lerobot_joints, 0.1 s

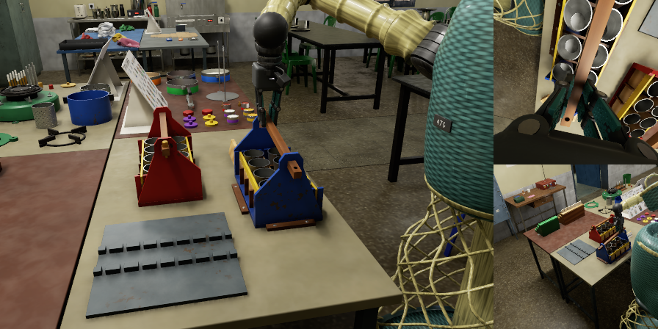R joints 128 58 57 131 102 84 -24, 548 -256 1002, 0 -11 -99, 100 0 0, 17. Torso joints 608. Base. Camera 809 784 1337, -17 -90 -41, -98 20 -1
{"j1.pos": 127.8, "j2.pos": 57.7, "j3.pos": 56.7, "j4.pos": 130.8, "j5.pos": 102.0, "j6.pos": 83.6, "j7.pos": -23.7, "grip.pos": 15, "t1.pos": 607.6, "forward.pos": 0.0, "left.pos": 0.0, "turn_left.pos": 0.0}

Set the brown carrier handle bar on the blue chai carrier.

{"j1.pos": 126.2, "j2.pos": 55.9, "j3.pos": 57.7, "j4.pos": 131.0, "j5.pos": 101.9, "j6.pos": 82.2, "j7.pos": -21.7, "grip.pos": 0, "t1.pos": 608.3, "forward.pos": -0.1, "left.pos": 0.0, "turn_left.pos": 0.0}
